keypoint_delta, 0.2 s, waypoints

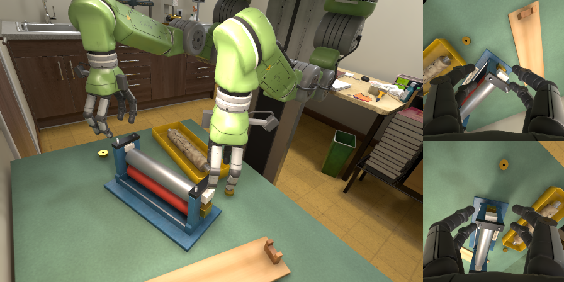R -219 308 513, 4 100 0, 35 -1 94, 66, tips 18 -41 147, 18 41 147, -18 41 147, -18 -41 147. L 51 307 362, -1 100 0, 2 0 -100, 64, tips 18 40 146, 18 -40 147, -18 -40 147, -18 39 147. Base. Camera 1336, 6 54 84, 99 -11 0

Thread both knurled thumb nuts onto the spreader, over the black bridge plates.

R481511514525500513476500495t500504500i500488500m500488500r500512500 L511510519538499521473501474t500495500i500512500m500512500r500488500 B500500500
